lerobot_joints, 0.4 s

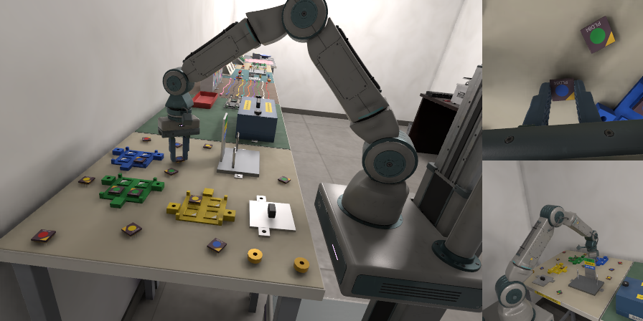R joints 19 37 11 91 -8 53 -130, 607 -114 23, 0 0 -100, 83 56 0, 27. Torso joints 456. Camera 402 645 393, 2 -90 -43, -99 -7 10
{"j1.pos": 19.2, "j2.pos": 37.2, "j3.pos": 10.6, "j4.pos": 90.5, "j5.pos": -7.8, "j6.pos": 53.1, "j7.pos": -130.0, "grip.pos": 25, "t1.pos": 456.4}

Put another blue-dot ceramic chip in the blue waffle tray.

{"j1.pos": 14.4, "j2.pos": 45.9, "j3.pos": 5.4, "j4.pos": 69.1, "j5.pos": -4.1, "j6.pos": 65.2, "j7.pos": -109.7, "grip.pos": 20, "t1.pos": 456.4}
